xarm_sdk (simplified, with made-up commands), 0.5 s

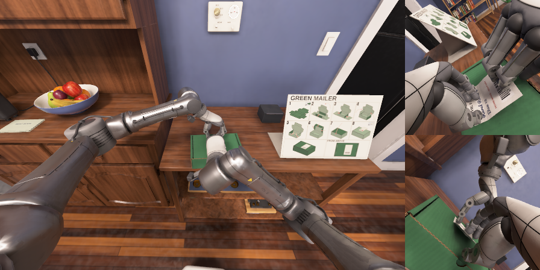R 579 -22 903, 55 -20 -81, 84 16 52, 26, tips 15 29 134, 25 71 135, 7 70 135, -11 71 131. L 669 -12 887, -4 -1 -100, -17 98 -1, 22, tips 16 -33 133, 24 -68 135, 7 -74 134, -11 -73 131. Base. Camera 161 7 1355, 75 5 -66, 7 -100 0
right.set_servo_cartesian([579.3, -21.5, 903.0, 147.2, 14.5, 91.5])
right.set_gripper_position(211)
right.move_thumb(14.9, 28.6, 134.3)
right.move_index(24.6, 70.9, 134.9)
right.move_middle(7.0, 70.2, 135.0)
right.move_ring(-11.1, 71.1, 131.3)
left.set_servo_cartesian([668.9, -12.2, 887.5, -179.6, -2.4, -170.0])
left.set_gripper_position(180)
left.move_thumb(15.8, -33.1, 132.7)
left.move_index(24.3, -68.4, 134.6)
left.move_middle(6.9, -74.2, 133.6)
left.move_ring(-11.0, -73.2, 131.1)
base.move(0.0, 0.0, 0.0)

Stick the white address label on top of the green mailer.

right.set_servo_cartesian([574.8, -21.5, 902.1, 147.6, 14.6, 91.5])
right.set_gripper_position(198)
right.move_thumb(14.8, 30.9, 134.5)
right.move_middle(6.9, 69.4, 135.0)
left.set_servo_cartesian([668.5, -10.8, 871.9, -180.0, -3.1, -169.9])
left.set_gripper_position(140)
left.move_thumb(15.1, -36.0, 132.3)
left.move_index(24.1, -68.2, 134.4)
left.move_middle(6.5, -72.9, 134.6)
left.move_ring(-10.9, -73.5, 131.1)
base.move(0.0, 0.1, 0.0)
